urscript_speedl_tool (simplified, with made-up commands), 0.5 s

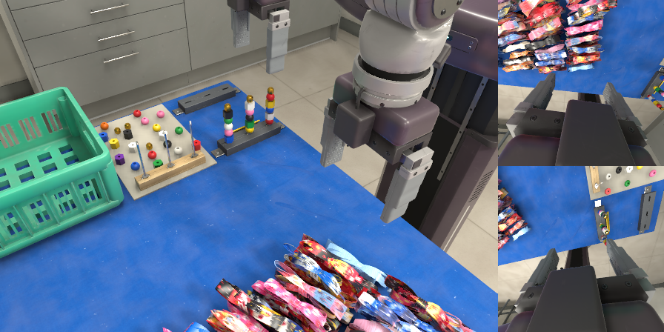R 14 301 603, 0 100 0, -52 0 86, 94. L 131 325 325, 0 100 0, -52 0 86, 94. Base. Camera 566, 0 68 73, 100 0 0

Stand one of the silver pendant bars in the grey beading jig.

right: speedl(in_tool([-0.002, 0.002, 0.000, 0.00, 0.00, 0.00]), a=5)
right: rq_move(0)
left: speedl(in_tool([-0.002, 0.002, -0.001, 0.00, 0.00, 0.00]), a=5)
left: rq_move(0)
set_base([0.041, 0.067, 0.092])
